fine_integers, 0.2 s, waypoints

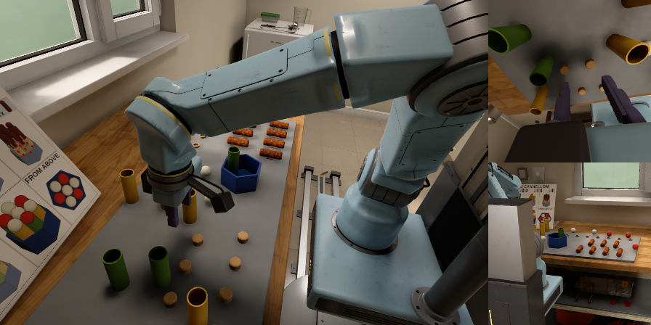R 457 264 125, 1 -1 -100, 0 -100 1, 44. Base. Camera 290 569 495, 15 -80 -59, -97 -24 8
45742,26373,12491,31353,-57,221,4435,0,0,0

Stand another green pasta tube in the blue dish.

46220,30864,12396,31417,-48,146,4435,0,-1,0
